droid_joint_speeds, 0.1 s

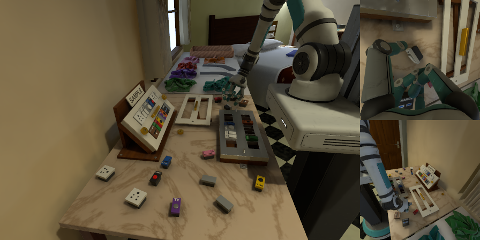R joints 75 38 115 40 48 -54, 284 -374 833, 40 31 -86, 60 -80 -1, 50, tips 0 -55 147, -20 7 91, 13 18 146, -13 18 147, 14 4 117. Torso joints 669. Base. Camera 378 646 1294, 17 -84 -51, -98 -17 -5

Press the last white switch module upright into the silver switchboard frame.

[0.04, -0.02, 0.09, 0.22, -0.14, 0.03, 0.68, 0.000, 0.000, 0.000, 0.000, 0.000, 0.000, 0.000, 0.000, 0.000, 0.000, 0.000, 0.000, 0.000, 0.000, 0.000, 0.000, 0.000, 0.000, 0.00]
